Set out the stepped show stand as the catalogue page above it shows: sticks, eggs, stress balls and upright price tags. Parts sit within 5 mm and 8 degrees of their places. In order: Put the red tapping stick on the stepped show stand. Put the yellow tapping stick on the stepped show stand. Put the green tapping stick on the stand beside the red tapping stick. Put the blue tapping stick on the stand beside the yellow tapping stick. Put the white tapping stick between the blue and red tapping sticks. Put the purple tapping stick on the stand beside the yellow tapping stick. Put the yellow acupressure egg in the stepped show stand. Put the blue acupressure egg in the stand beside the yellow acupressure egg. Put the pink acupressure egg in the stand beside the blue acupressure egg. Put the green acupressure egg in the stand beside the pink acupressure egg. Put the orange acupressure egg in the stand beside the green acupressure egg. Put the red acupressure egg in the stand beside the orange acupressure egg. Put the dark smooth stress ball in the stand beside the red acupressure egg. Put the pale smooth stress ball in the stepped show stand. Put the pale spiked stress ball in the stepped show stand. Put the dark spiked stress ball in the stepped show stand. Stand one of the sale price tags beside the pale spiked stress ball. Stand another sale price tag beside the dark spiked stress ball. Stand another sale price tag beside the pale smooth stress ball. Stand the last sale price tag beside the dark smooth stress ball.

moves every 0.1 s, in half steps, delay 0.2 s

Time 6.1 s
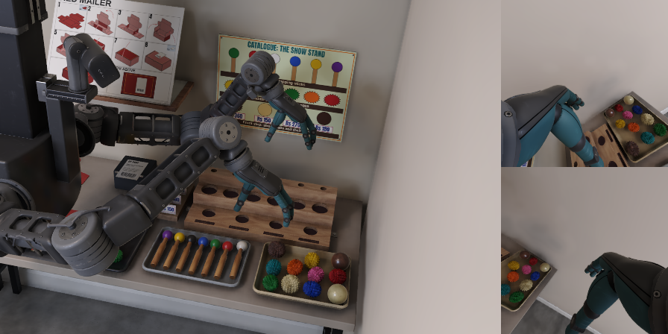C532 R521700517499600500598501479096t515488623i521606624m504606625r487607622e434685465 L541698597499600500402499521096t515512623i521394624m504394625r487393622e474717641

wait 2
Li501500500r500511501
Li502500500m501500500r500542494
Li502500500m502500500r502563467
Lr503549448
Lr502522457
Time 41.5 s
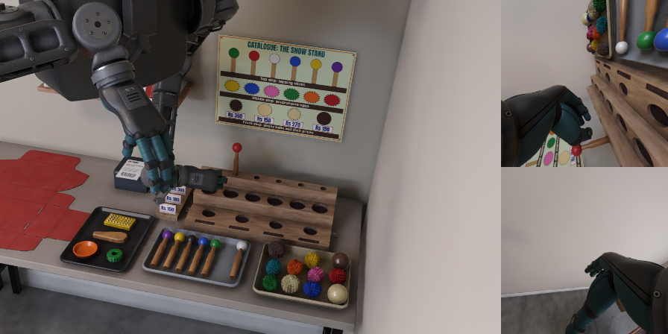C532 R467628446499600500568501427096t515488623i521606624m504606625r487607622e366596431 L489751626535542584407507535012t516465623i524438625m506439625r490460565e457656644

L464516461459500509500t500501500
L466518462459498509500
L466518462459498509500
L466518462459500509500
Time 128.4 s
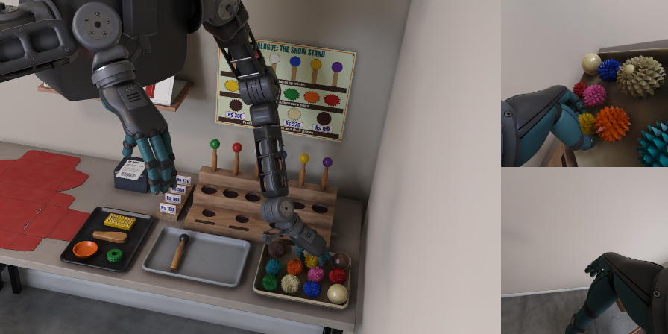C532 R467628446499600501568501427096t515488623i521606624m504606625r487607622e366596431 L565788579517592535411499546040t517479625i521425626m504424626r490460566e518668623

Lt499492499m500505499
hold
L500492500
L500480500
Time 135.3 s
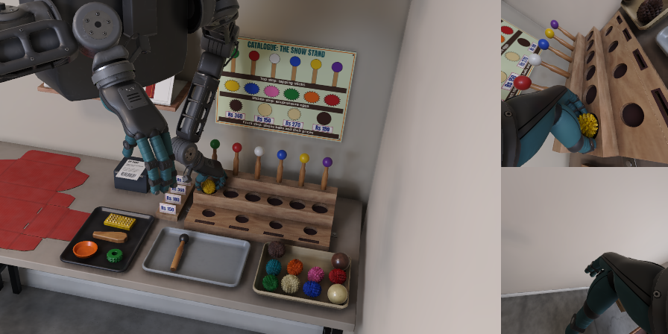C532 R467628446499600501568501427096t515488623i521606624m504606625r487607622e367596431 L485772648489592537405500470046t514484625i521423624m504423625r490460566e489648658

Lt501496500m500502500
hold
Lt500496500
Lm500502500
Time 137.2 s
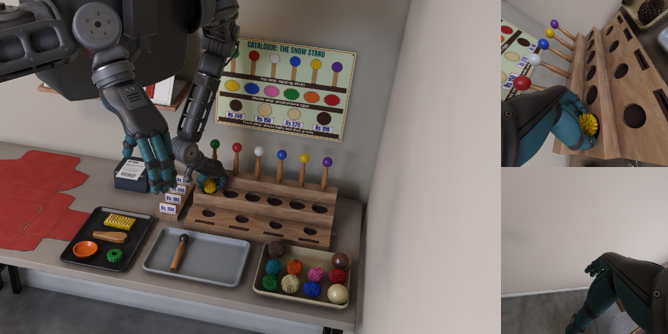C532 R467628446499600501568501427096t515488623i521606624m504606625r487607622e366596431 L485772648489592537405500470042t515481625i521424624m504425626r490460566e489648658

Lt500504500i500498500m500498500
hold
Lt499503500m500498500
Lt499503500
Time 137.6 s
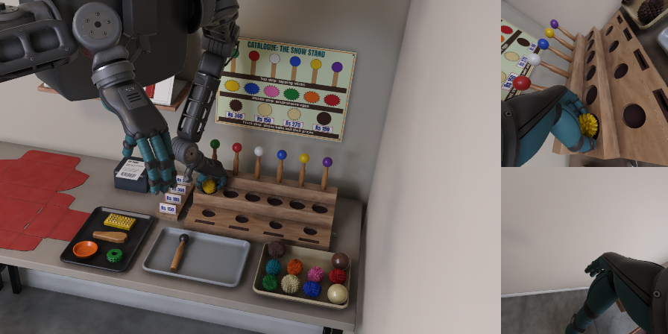C532 R467628446499600501568501427096t515488623i521606624m504606625r487607622e366596431 L485772648488592537405500470048t514485625i521424623m504422626r490460566e489648658

Lt499503500i501498500m500498500
hold
Lm500498500
Lt500501500i501498500
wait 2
L502490501i500499500m500499500
L501474498i500501500m500501500
L497448492t500501500i500497501m500496500
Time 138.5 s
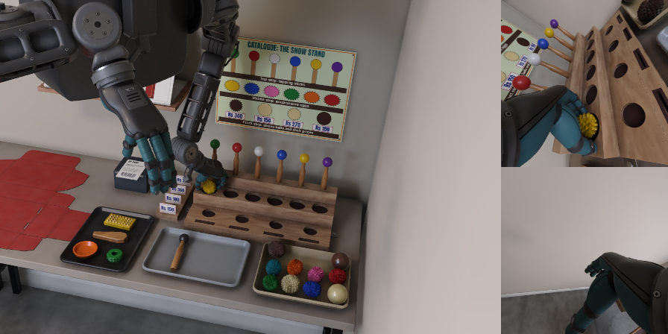C532 R467628446499600501568501427096t515488623i521606624m504606625r487607622e367596431 L485772648488592537405500470053t513489625i521423623m504420626r490460566e489648658

L499432478500502500500t501500500
L514446447500510500500i501496502m501497500e529480508
L534472419497520501500i502497501
L556494404495528502500m502500500
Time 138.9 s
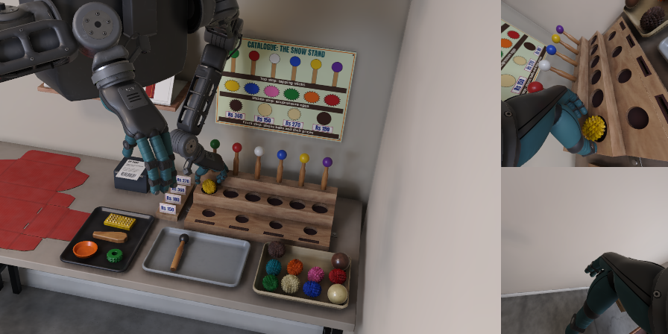C532 R467628446499600501568501427096t515488623i521606624m504606625r487607622e367596431 L485763646488592537404500470056t514490625i521420624m504417626r490460566e492642661

L565502408495532502500t501501499
L572506413496536500500
L572506411496536500500
L572506413495536502500
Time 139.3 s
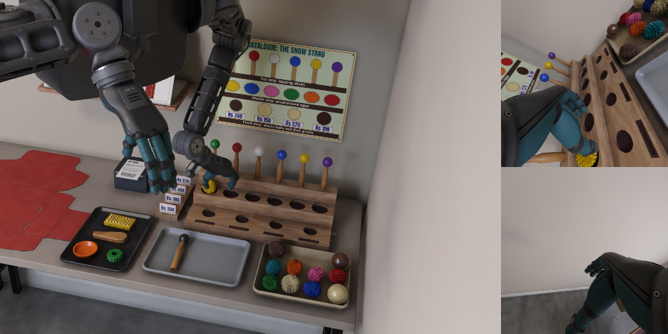C532 R467628446499600501568501427096t515488623i521606624m504606625r487607622e366596431 L496760627495593536401498490058t515490625i523417625m506416626r490460566e500645658

L573506414495534502500
L573506414495534502500
L572506413495536502500
L573506414493536501500
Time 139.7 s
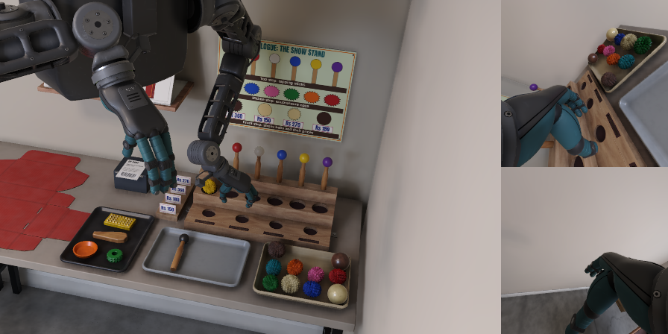C532 R467628446499600500568501427096t515488623i521606624m504606625r487607622e366596431 L509761612501594534401497512059t515490624i523417625m506416626r490460566e506647655

L573506414493536501500
L573506414495534502500
L573506414495534502500
L573506416495534502500
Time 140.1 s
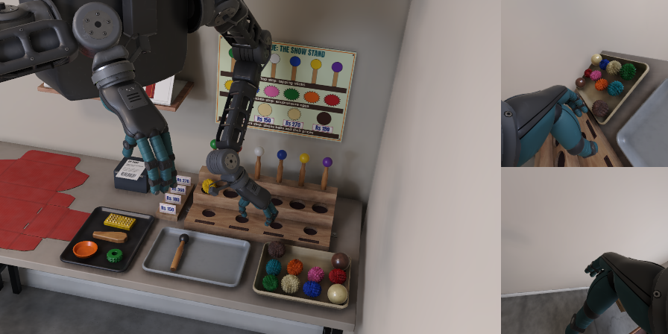C532 R467628446499600500568501427096t515488623i521606624m504606625r487607622e366596431 L526763591509595529408496539059t515490624i523417625m506416626r490460566e516651648

L571506415495536502500
L572506413495536502500
L573506414493534501500
L573506414493534501500
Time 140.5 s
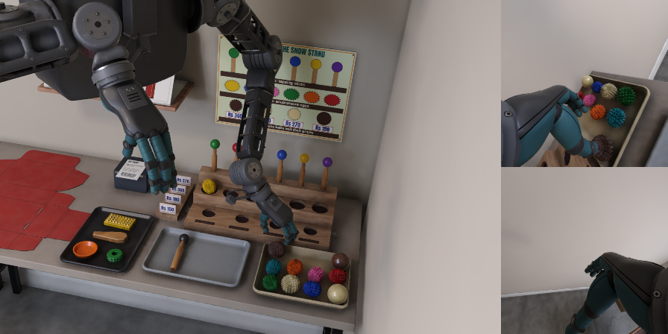C532 R467628446499600500568501427096t515488623i521606624m504606625r487607622e366596431 L539764576513596524419496558059t515490624i523417625m506416626r490460566e521653643

L570508417495534502500
L566514421495532502500
L556522435495526502500
L535528458497518501500
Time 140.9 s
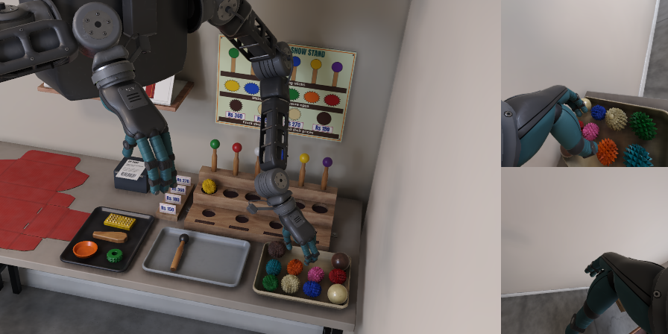C532 R467628446499600500568501427096t515488623i521606624m504606625r487607622e366596431 L554766559517597517435498576059t515490624i523417625m506416626r490460566e528655634

L518528479
hold
L501508498498500499500
hold
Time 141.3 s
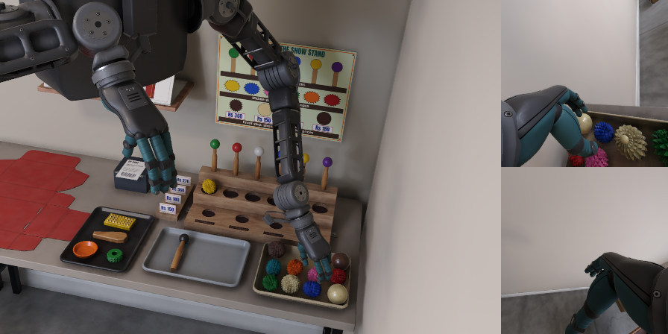C532 R467628446499600500568501427096t515488623i521606624m504606625r487607622e367596431 L562771549518598513446499584059t515490624i523417625m506416626r490460566e531659626

hold
L499498502
hold
hold
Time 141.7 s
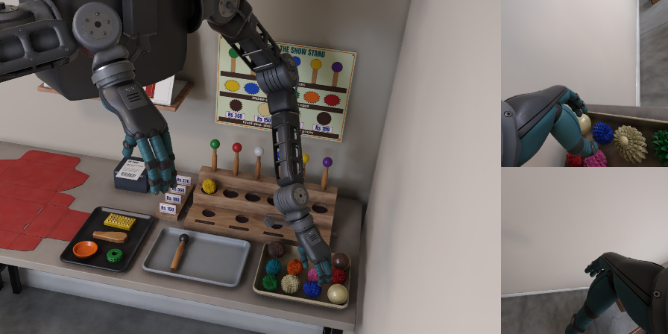C532 R467628446499600500568501427096t515488623i521606624m504606625r487607622e366596431 L563772548518598512446499584059t515490624i523417625m506416626r490460566e531659625

hold
L502512501
L501524503
L501542503
L499554502502500501500
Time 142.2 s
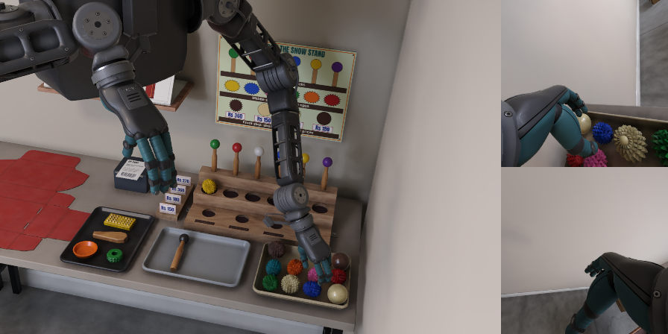C532 R467628446499600501568501427096t515488623i521606624m504606625r487607622e366596431 L563773549518598512446499584059t515490624i523417625m506416626r490460566e530661625

L500554500
L501544498
L502534501
L500526500
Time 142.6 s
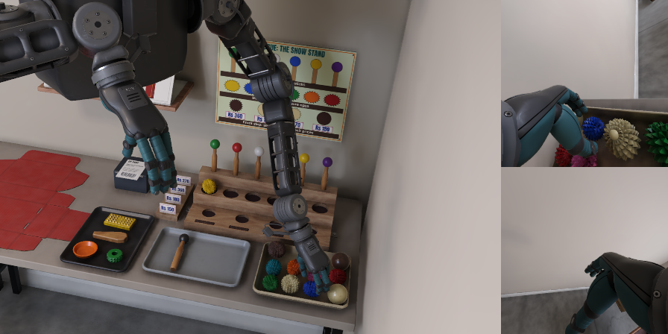C532 R467628446499600500568501427096t515488623i521606624m504606625r487607622e366596431 L563783549518598513446498584059t515490624i523417625m506416626r490460566e526666618

L500514500
hold
Li501499501
hold
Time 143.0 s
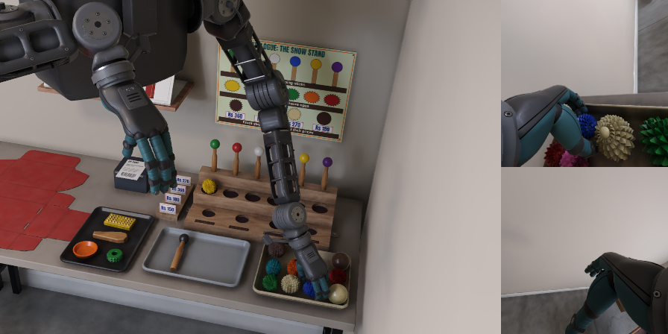C532 R467628446499600500568501427096t515488623i521606624m504606625r487607622e366596431 L563788549518598513446498584058t515490624i523417625m506416626r490460566e524669616

hold
Lt501491500i498504500m498504500
Li498505500
Lt501491501m498504500
Lt501494500m499504500
Lm500504500
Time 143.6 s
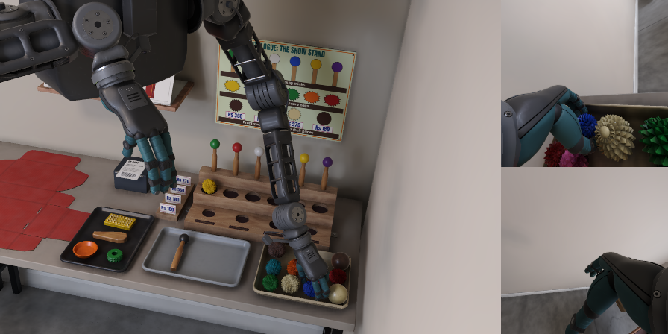C532 R467628446499600501568501427096t515488623i521606624m504606625r487607622e366596431 L563788549518598513446498584048t516483624i522421626m504420626r490460566e524669616

Lm500504500
Lt500498500m500504500
Lt500496500
Lt500494500
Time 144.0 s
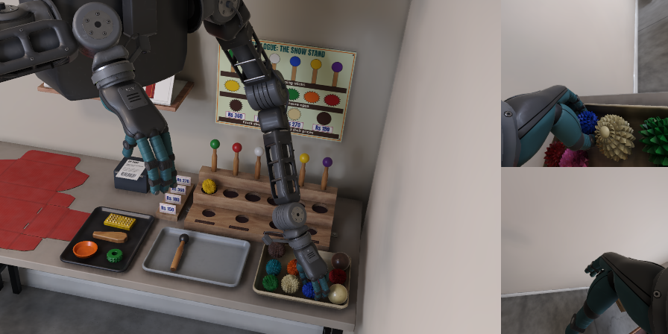C532 R467628446499600501568501427096t515488623i521606624m504606625r487607622e366596431 L563788549518598513446498584042t517479624i522422626m504423626r490460566e524669616

Lt500493499m500503499
Lt499494499
Lt498496499
hold
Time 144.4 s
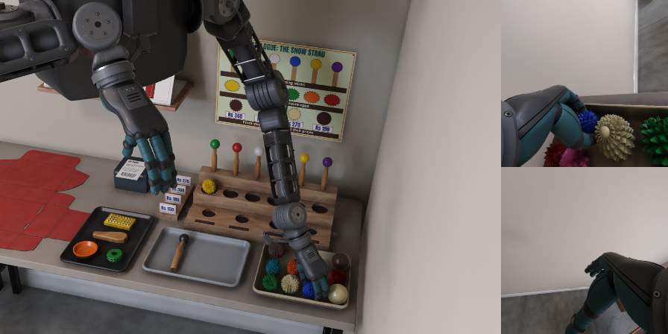C532 R467628446499600501568501427096t515488623i521606624m504606625r487607622e366596431 L563788549518598513446498584040t517478625i522422626m503423626r490460566e524669616

L500494500
L500482500
L499460502
L495434507498498499500
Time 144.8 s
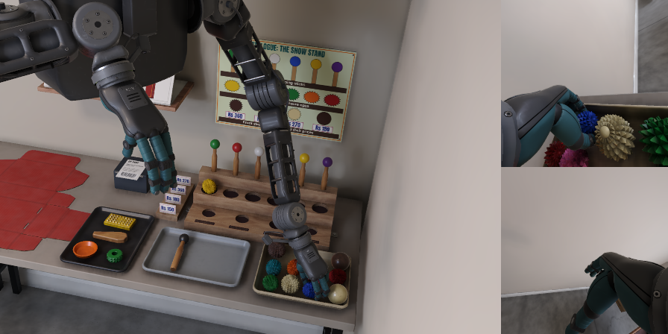C532 R467628446499600500568501427096t515488623i521606624m504606625r487607622e366596431 L563787549518598513446498584041t516478625i522421626m503423626r490460566e524668616

L483424525498492499500e519454569
L465432552500484500500e502456577
L446454575499476502500
L441472588500470500500
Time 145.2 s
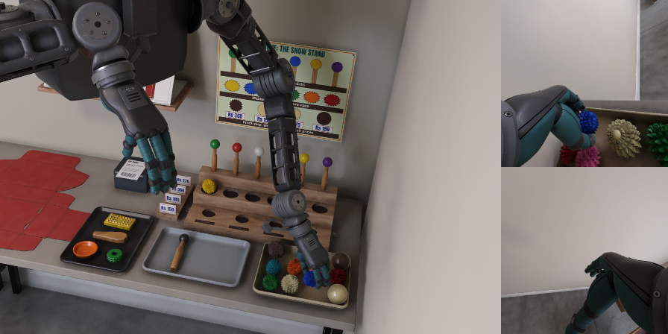C532 R468628446499600501568501427096t515488623i521606624m504606625r487607622e366596431 L561774552518598513443499582041t516478624i522421626m503423626r490460566e528659629

L439486593500468500500
L439492593500468500500
L439492593500470500500
L439492593500470500500
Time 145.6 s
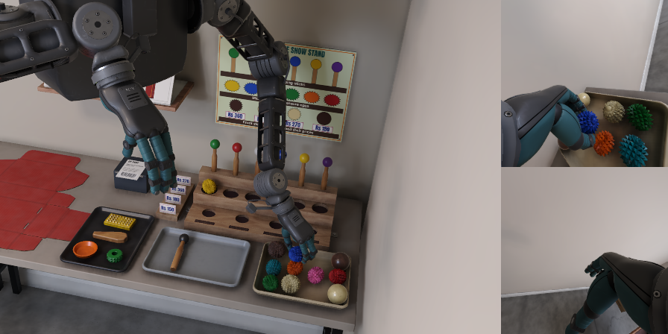C532 R467628446499600501568501427096t515488623i521606624m504606625r487607622e366596431 L549769570514598516428499569041t516478624i522421626m503423626r490460566e523653642

L438492595500468500500
L438492595500468500500
L439492593502468501500
L439490593502470501500
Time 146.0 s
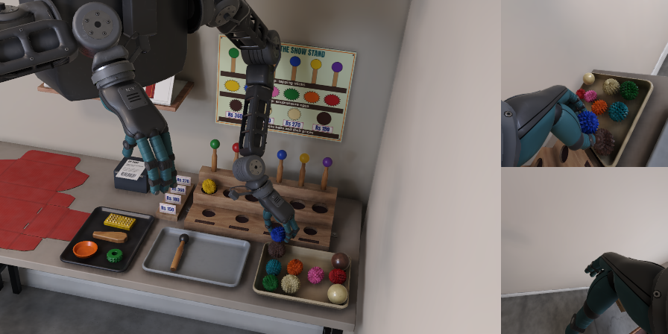C532 R467628446499600501568501427096t515488623i521606624m504606625r487607622e366596431 L538767587511598518416500554041t516478624i522421626m503423626r490460566e518649649

L439490593501470498500
L438492595501468498500
L438492595500468500500
L439492593500468500500
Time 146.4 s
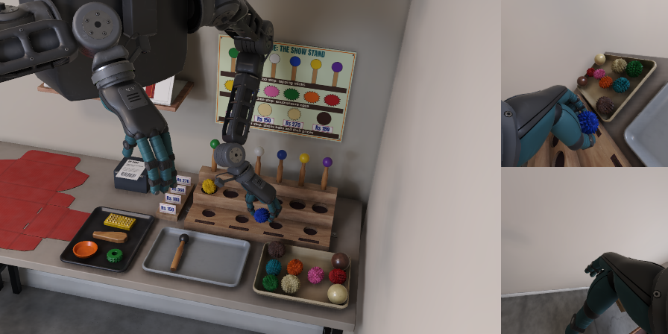C532 R467628446499600501568501427096t515488623i521606624m504606625r487607622e366596431 L525765606507598520406500535041t516478624i522421626m503423626r490460566e513643655

L441492594500470500500
L439492593502470501500
L446500592502472501500
L457516586500476500500
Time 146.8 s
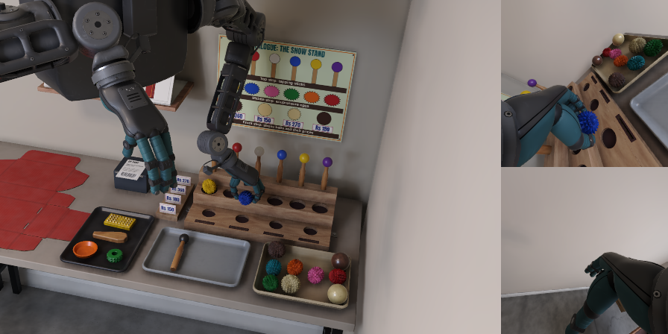C532 R467628446499600501568501427096t515488623i521606624m504606625r487607622e366596431 L511763627502598521401500511041t516478624i522421626m503423626r490460566e505637662

L474528567500484500500
L488528543
L500520520
hold
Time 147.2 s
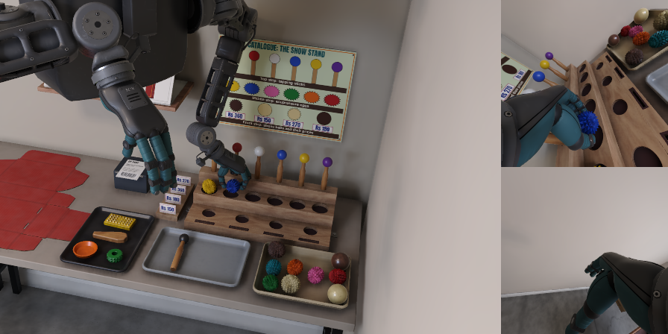C532 R467628446499600501568501427096t515488623i521606624m504606625r487607622e366596431 L503766643499598522400500496041t516478624i522421626m503423626r490460566e500637663

hold
hold
hold
L500500500
hold
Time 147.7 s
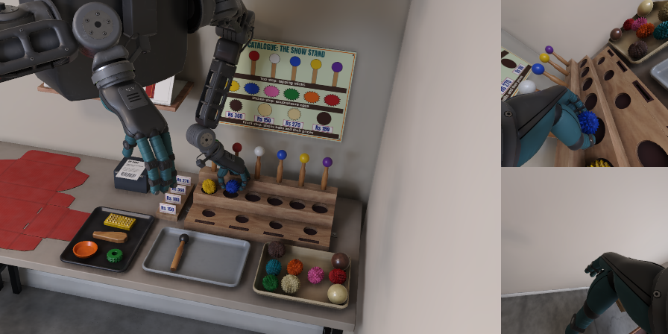C532 R467628446499600500568501427096t515488623i521606624m504606625r487607622e366596431 L503767645499598522400500496041t516478624i522421626m503423626r490460566e500638662

hold
L496508505t499500500m500503499
L492518508
L492522508
L497520503t500498500m500502500
hold
L500504500
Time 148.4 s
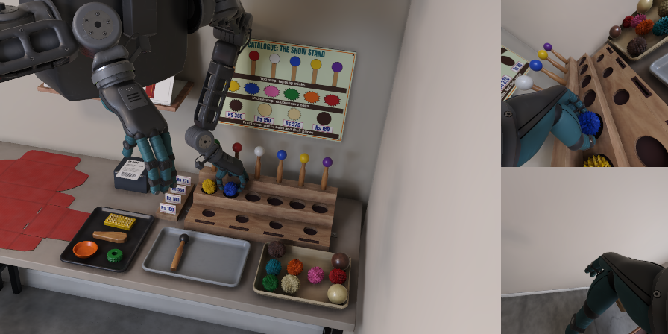C532 R467628446499600500568501427096t515488623i521606624m504606625r487607622e367596431 L502770646499598522400500496042t515479625i522422626m503424625r490460566e498640662

hold
hold
Lt500503500i500498500m500498500
hold
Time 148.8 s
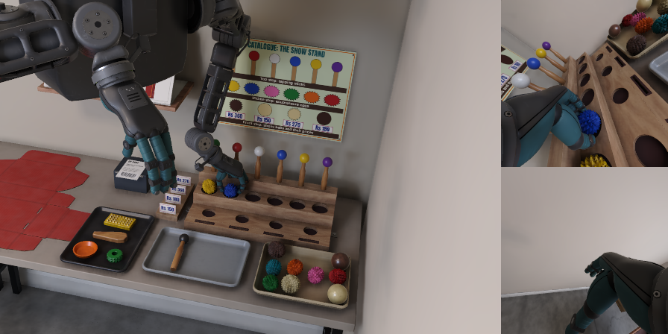C532 R467628446499600501568501427096t515488623i521606624m504606625r487607622e366596431 L502772646499598522400500496040t515478625i522422626m503425626r490460566e497641661

Lt500503500
Lt499503500i500498500m500498500
Lt499503500
Lt499503500i500498500
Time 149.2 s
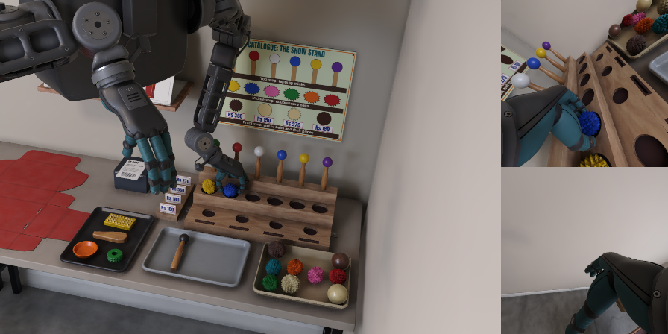C532 R467628446499600501568501427096t515488623i521606624m504606625r487607622e366596431 L502772646499598522400500496045t515482625i521421626m503422626r490460566e497641661

Lt499503500i500498500m500498500
Lt500503500
Lt500503500
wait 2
Li501499500
Li500499500
L501502498
L500500494
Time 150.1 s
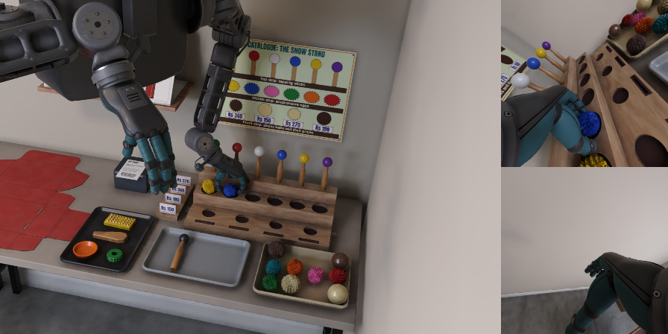C532 R467628446499600501568501427096t515488623i521606624m504606625r487607622e366596431 L502772646499598522400500496053t514487625i522420625m503420626r490460566e497641661

L502500490
L503500488
L501500492m500499500
hold
hold
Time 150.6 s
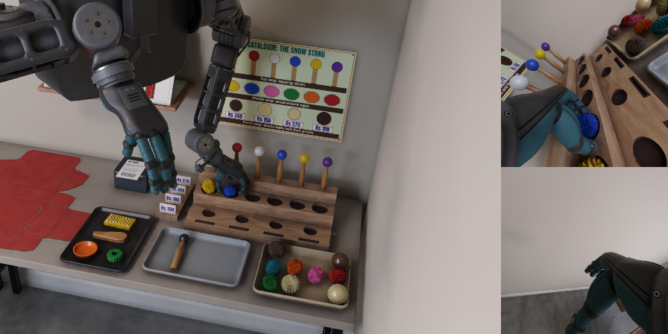C532 R467628446499600501568501427096t515488623i521606624m504606625r487607622e366596431 L503772644499598522400500496053t514487625i521419625m503420626r490460566e497642661

hold
Lt500495500i500502500m501502500
hold
Lt500495500i500502500
Lt501495500i500503500m500502500
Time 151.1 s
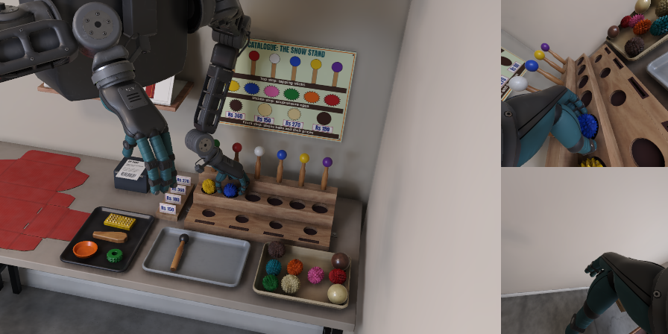C532 R467628446499600501568501427096t515488623i521606624m504606625r487607622e366596431 L502772644499598522400500496050t514485625i521420626m504420626r490460566e497642661

Li501503500m500502500
Lm500502500
Li500503500m500502500
Lm500503500
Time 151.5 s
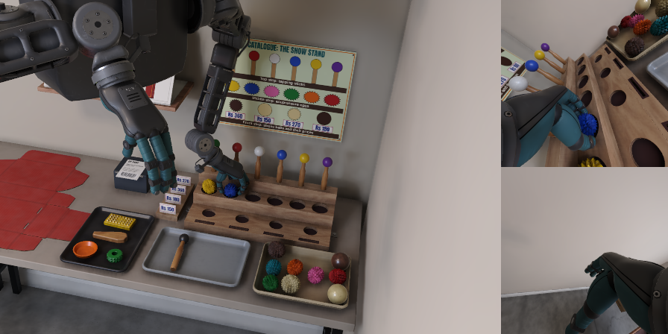C532 R467628446499600501568501427096t515488623i521606624m504606625r487607622e366596431 L503772644499598522400500496043t515480625i522422626m504422626r490460566e497642661

hold
Lt500498500i501500500
hold
Li500499500
hold
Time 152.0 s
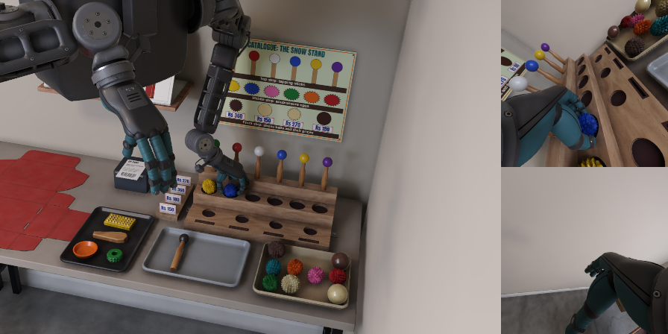C532 R467628446499600501568501427096t515488623i521606624m504606625r487607622e366596431 L503772644499598522400500496042t515480625i522424626m504423626r490460566e497642661

L502500501t500499500
L503496503i500501500
L505498504
L503502503t499500500
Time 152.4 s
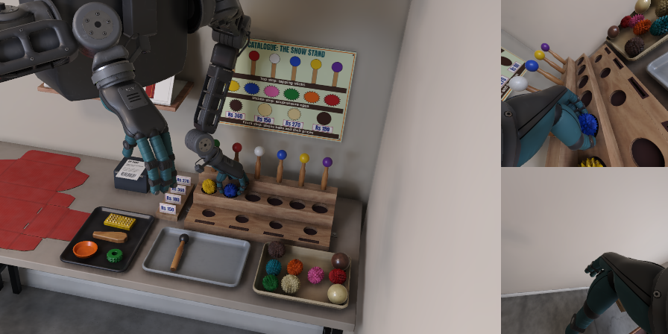C532 R467628446499600501568501427096t515488623i521606624m504606625r487607622e366596431 L502772644499598522400500496042t515480625i522424625m504423626r490460566e497642661

L502506501
hold
Lt500498500
hold
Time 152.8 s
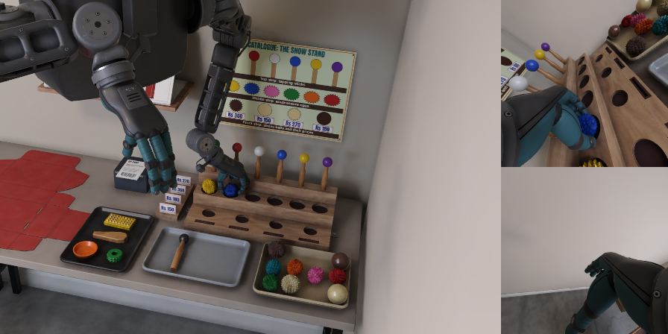C532 R467628446499600501568501427096t515488623i521606624m504606625r487607622e366596431 L503772645499598522400500496042t515482625i522425625m504423626r490460566e498641661

hold
Lt499503500i500498500m500498500
hold
Lt500503500
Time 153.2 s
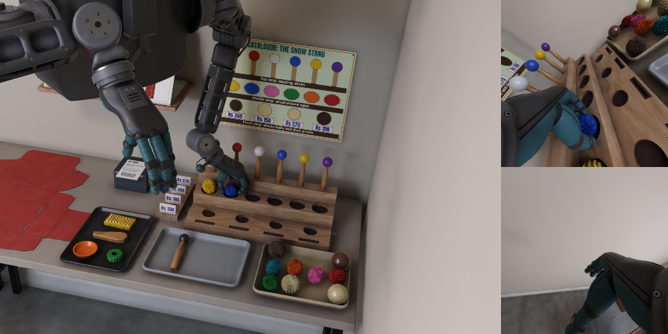C532 R467628446499600501568501427096t515488623i521606624m504606625r487607622e366596431 L503772645499598522400500496042t515481625i522425625m504423626r490460566e497641661

Lt500504500i500498500m500498500
hold
Lt499503500
Lt499503500i500498500m500499500
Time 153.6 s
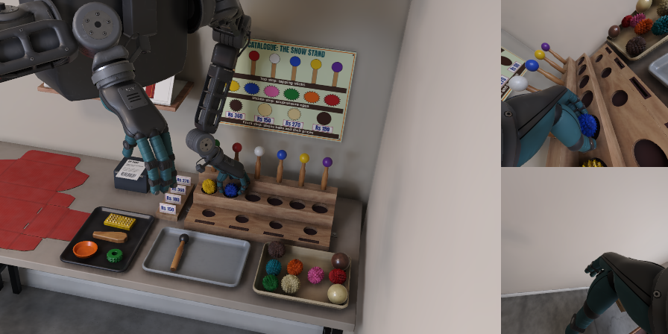C532 R467628446499600501568501427096t515488623i521606624m504606625r487607622e366596431 L503772645499598522400500496048t514485625i521425625m504421626r490460566e497641661

Lt499503500
Lt499503500
Li500498500
hold
Li500498500
Li500498500
L500494500t502502499i502493501m502497499
L500480500
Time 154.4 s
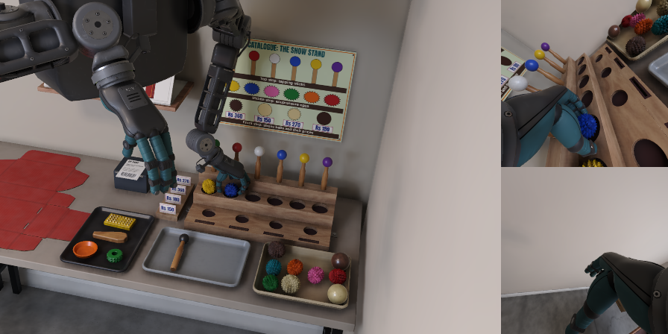C532 R467628446499600501568501427096t515488623i521606624m504606625r487607622e366596431 L503772645499598522400500496054t513490625i521423625m504420626r490460566e497641661

L499458493t502500499
L496436479t501498500m501499500e541462511
L508440451500510500500e556470502
L532464424500524500500t500499500e551490491
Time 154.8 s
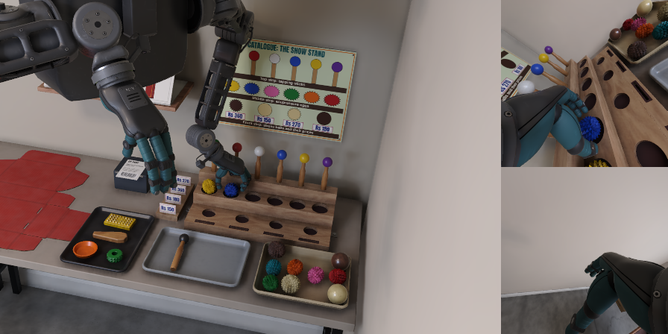C532 R467628446499600501568501427096t515488623i521606624m504606625r487607622e366596431 L503764643499598522400500496059t515491624i523417626m506417625r490460566e502636663

L556490409500534500500e541506485
L567502409500540500500e540510482
L571508415500542500500e541510480
L570508417500542500500
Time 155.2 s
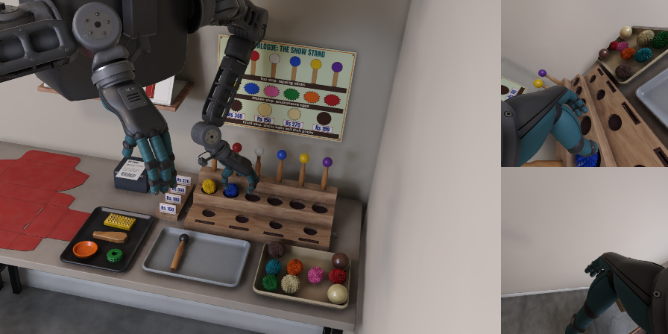C532 R467628446499600500568501427096t515488623i521606624m504606625r487607622e366596431 L512760626504598522401500517058t515490624i523417626m506417625r490460566e511636660

L571508415498542499500
L571508415498542499500
L572508417500542500500
L572506417500542500500
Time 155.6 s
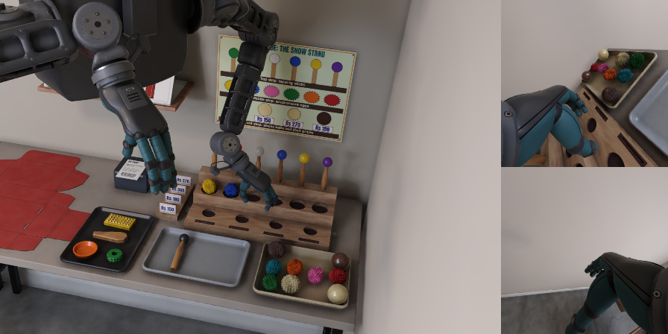C532 R467628446499600500568501427096t515488623i521606624m504606625r487607622e367596431 L527762609510598520411500545058t515490624i523417626m506417625r490460566e519638656

L572506417500542500500
L570506417499542502500
L570508417499542502500
L572506417498542499500
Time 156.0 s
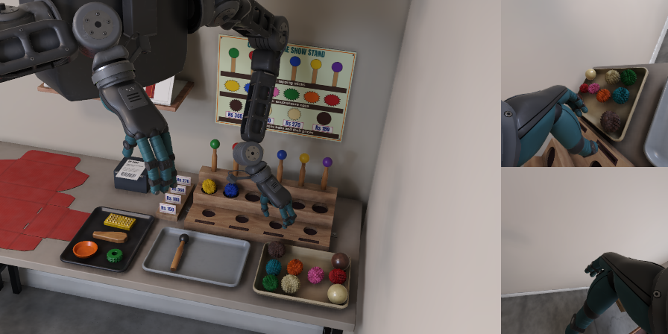C532 R467628446499600500568501427096t515488623i521606624m504606625r487607622e367596431 L540763594514597517425499566058t515490624i523417626m506417625r490460566e524640652

L572508417498540499500
L570508417500540500500
L569512419500540500500
L564518425500538500500
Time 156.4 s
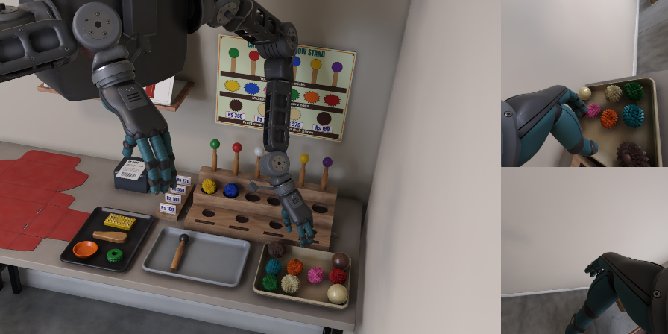C532 R467628446499600500568501427096t515488623i521606624m504606625r487607622e367596431 L554765578518598512447499585058t515490624i523417626m506417625r490460566e530643645

L548526442499528502500
L529530467499516502500
L510526487500506500500
L501514498
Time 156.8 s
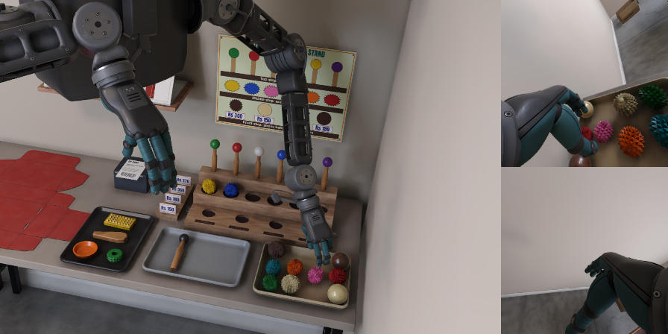C532 R468628446499600500568501427096t515488623i521606624m504606625r487607622e367596431 L566769564520598508468499595058t515490624i523417626m506417625r490460566e536648635

hold
L501500503500500500500
hold
hold
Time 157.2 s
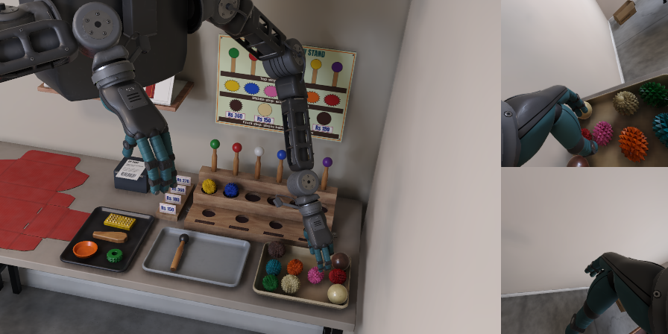C532 R467628446499600500568501427096t515488623i521606624m504606625r487607622e367596431 L567772563520598507470499595058t515490624i523417626m506417625r490460566e535651632

hold
L500510500
L500522500
L499542502
L501552503
L499554502
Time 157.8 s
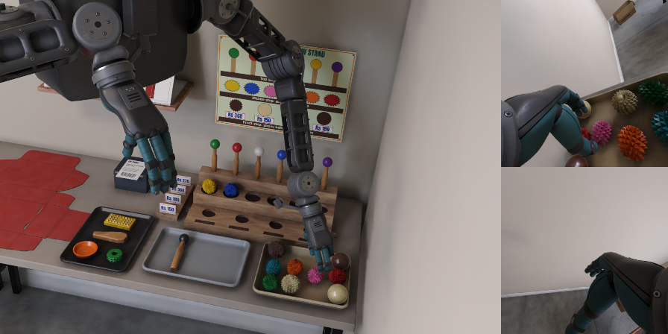C532 R467628446499600500568501427096t515488623i521606624m504606625r487607622e367596431 L567775563520598507470499595058t515490624i523417626m506417625r490460566e532655631

L500544500
L502532501
L502524501
L499516502
